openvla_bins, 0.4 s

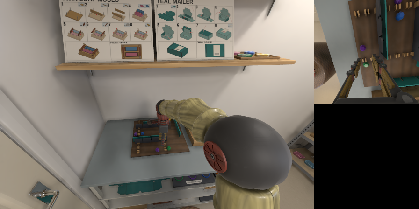R 36 245 733, 0 83 55, -2 -55 83, 37. Base. Camera 706, 0 -83 -56

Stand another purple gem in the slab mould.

109 151 129 129 127 126 72 128 128 128
